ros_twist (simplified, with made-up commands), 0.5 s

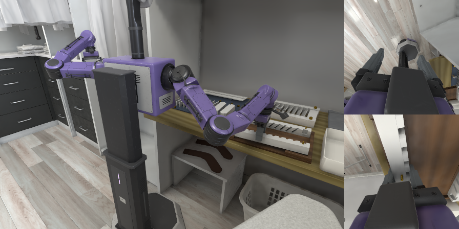R 263 -571 48, 0 -3 -100, 100 -2 0, 41. L 147 535 290, 0 0 -100, 77 -64 0, 94. Base. Camera -644 -688 528, 75 53 -40, 57 -82 -2

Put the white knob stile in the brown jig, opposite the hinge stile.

right_twist: {linear: {x: -0.005, y: -0.003, z: -0.015}, angular: {x: 0.03, y: -0.01, z: 0.00}}
right_gripper: {position: 0.001}
left_twist: {linear: {x: 0.000, y: 0.000, z: 0.000}, angular: {x: 0.00, y: 0.00, z: 0.00}}
left_gripper: {position: 0.094}
cmd_vel: {linear: {x: 0.000, y: 0.000}, angular: {z: 0.000}}
